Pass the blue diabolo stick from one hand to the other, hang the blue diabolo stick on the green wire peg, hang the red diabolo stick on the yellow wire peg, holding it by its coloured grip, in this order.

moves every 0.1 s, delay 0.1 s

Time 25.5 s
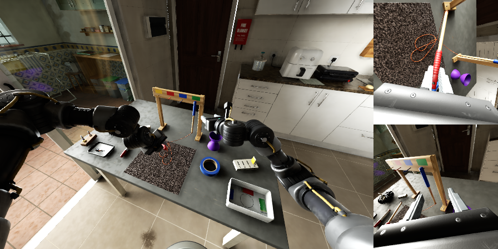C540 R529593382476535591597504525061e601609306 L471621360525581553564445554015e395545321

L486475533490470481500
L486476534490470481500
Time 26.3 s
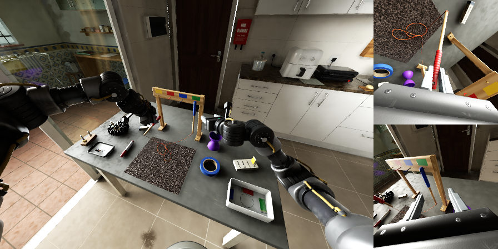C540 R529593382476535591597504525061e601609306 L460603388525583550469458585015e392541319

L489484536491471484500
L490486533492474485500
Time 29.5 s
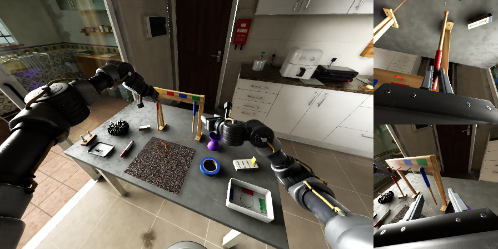C540 R529593382476535591597504525061e601609306 L455596424528577558409501542015e412545327

L504500507
L502500505
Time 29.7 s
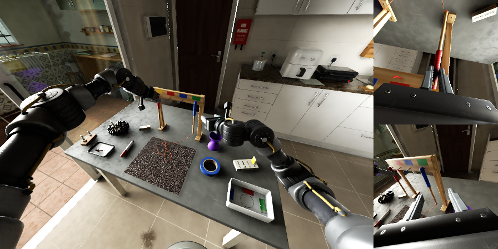C540 R529593382476535591597504525061e601609306 L456596426530571564409501542015e409548327

L502500503501501499500
hold
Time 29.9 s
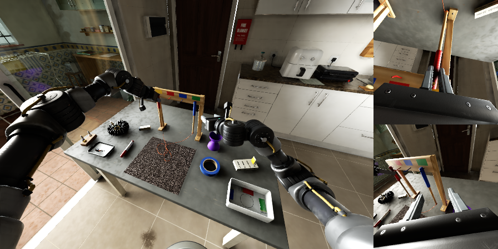C540 R529593382476535591597504525061e601609306 L456596427530570565409500542015e408549327

hold
hold
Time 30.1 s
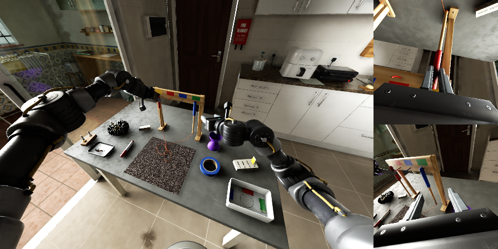C540 R529593382476535591597504525061e601609306 L456596428531569565409501542015e408550326

hold
hold
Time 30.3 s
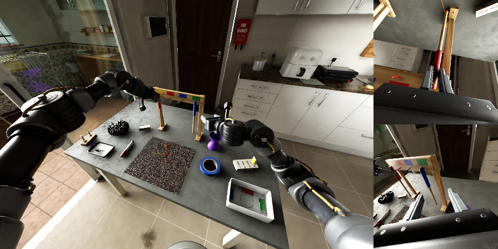C540 R529593382476535591597504525061e601609306 L456596428531569565409501542015e408550327

L500500500499500500518
hold
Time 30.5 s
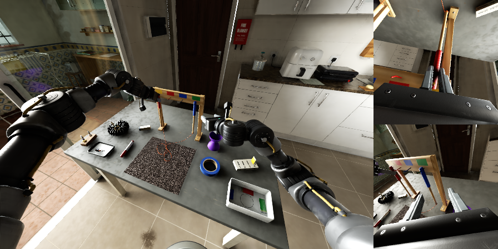C540 R529593382476535591597504525061e601609306 L456596428531569565409501542015e408550327

hold
hold
